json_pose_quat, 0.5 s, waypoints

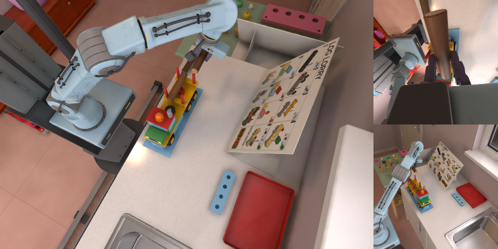R 504 313 196, -32 0 -95, 95 1 -32, 26. Base. Camera 709 -151 769, -21 32 -92, 90 42 -6
{"arm": {"position": [0.504, 0.313, 0.196], "rotation": [0.117, -0.696, -0.700, 0.114], "gripper": 0.026}, "base": [0.000, 0.000, 0.000]}

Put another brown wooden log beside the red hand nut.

{"arm": {"position": [0.482, 0.209, 0.178], "rotation": [0.269, -0.654, -0.655, 0.267], "gripper": 0.022}}
